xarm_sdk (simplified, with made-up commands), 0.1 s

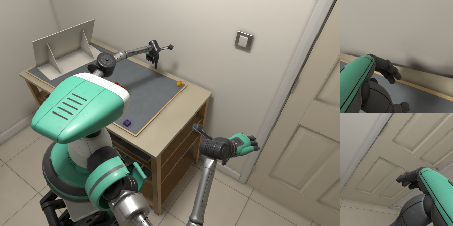R 470 -357 330, 27 0 -96, 96 1 27, 96, tips 15 -12 123, 21 106 124, 4 106 125, -13 107 122, -28 104 102. L 687 535 85, 1 0 -100, -37 -93 0, 43, tips 15 -18 124, 24 -76 126, 7 -76 125, -10 -40 66, -22 -40 59. Base. Camera -28 -635 1071, 40 56 -73, 82 -57 2
right.set_servo_cartesian([469.6, -356.6, 329.5, 164.2, 0.1, 90.7])
right.set_gripper_position(850)
right.move_thumb(15.0, -12.0, 123.1)
right.move_index(21.1, 105.6, 124.2)
right.move_middle(4.0, 106.3, 125.3)
right.move_ring(-12.5, 106.7, 121.6)
right.move_little(-28.1, 104.4, 102.2)
left.set_servo_cartesian([687.0, 534.9, 85.0, -179.8, -0.2, -22.0])
left.set_gripper_position(380)
left.move_thumb(15.1, -17.9, 124.3)
left.move_index(23.5, -75.8, 125.7)
left.move_middle(6.7, -75.8, 125.1)
left.move_ring(-9.7, -40.2, 65.6)
left.move_little(-21.5, -39.5, 59.3)
base.move(0.0, 0.0, 0.0)

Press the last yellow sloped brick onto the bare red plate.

right.set_servo_cartesian([469.3, -356.0, 329.8, 164.2, 0.2, 90.7])
left.set_servo_cartesian([686.8, 535.4, 84.8, -179.7, -0.2, -22.0])
left.set_gripper_position(382)
left.move_thumb(15.3, -17.7, 124.3)
left.move_index(23.5, -75.6, 125.7)
left.move_middle(6.7, -75.6, 125.4)
left.move_ring(-9.8, -40.2, 65.7)
left.move_little(-21.3, -39.5, 59.0)
base.move(19.5, -56.0, -0.1)
